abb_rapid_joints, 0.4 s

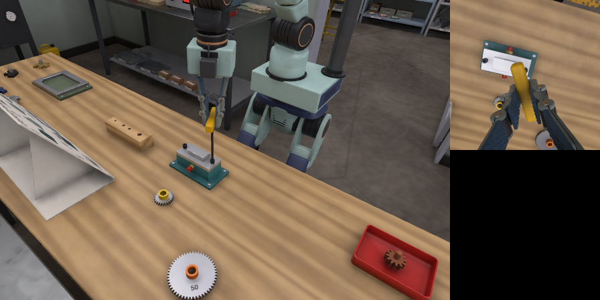R joints 11 20 21 100 -8 62 163, 502 47 204, 0 0 -100, -50 87 0, 17. Torso joints 370. Base. Camera 964 439 596, -62 -47 -63, -62 78 3
MoveAbsJ [11.0,20.3,20.7,99.6,-8.0,61.5,162.5], vmax, fine, tool0;
g_MoveTo 16.7;
Set_torso [370.2];
Set_base [0.0,0.0,0.0];

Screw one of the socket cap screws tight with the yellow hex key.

MoveAbsJ [16.5,20.0,27.5,98.6,-10.1,63.3,126.6], vmax, fine, tool0;
g_MoveTo 0.3;
Set_base [-0.2,0.1,0.0];
